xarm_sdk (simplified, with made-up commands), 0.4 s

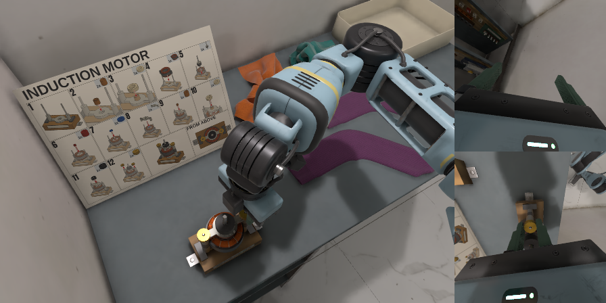R 408 -287 947, 0 1 -100, -73 68 1, 24. L 172 197 652, 63 -16 -76, 18 98 -6, 110. Base. Camera 411 -63 1507, 8 -54 -84, -99 -15 0
right.set_servo_cartesian([408.4, -287.3, 947.5, 179.6, 0.5, -133.2])
right.set_gripper_position(187)
left.set_servo_cartesian([171.9, 196.5, 651.5, -175.8, 40.1, 172.4])
left.set_gripper_position(850)
base.move(0.0, 0.0, 0.0)

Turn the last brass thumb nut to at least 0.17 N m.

right.set_servo_cartesian([407.5, -286.8, 947.5, 179.7, 0.5, -150.3])
right.set_gripper_position(149)
left.set_servo_cartesian([171.9, 196.6, 651.5, -175.7, 40.1, 172.4])
base.move(0.0, 0.2, 0.0)
